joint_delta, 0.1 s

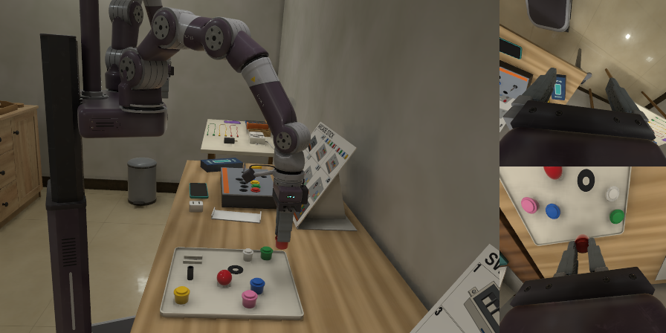R joints 59 48 35 59 0 37 -40, 303 -597 977, 0 -1 -100, 33 94 -1, 23. L joints 46 6 8 136 0 30 -46, 234 371 1169, 0 0 -100, 0 100 0, 94. Torso joints 882. Base. Camera -139 -1321 1380, 41 87 -28, 91 -41 7

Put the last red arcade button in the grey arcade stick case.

R448407589558504451548477 L501503496502501499498500 B500500500
